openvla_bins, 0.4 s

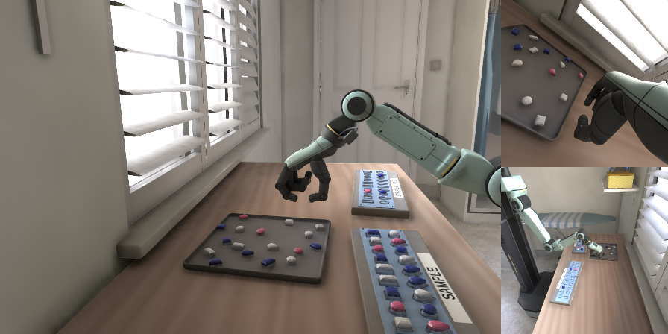R 129 86 903, 4 97 23, -96 -3 29, 12, tips 22 34 129, 23 78 131, 8 52 89, -13 48 79. Base. Camera 333, -3 -97 -22

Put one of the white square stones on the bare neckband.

103 152 106 128 122 126 28 128 128 128 128 128 128 128 128 128 128 128 128 128 128 128
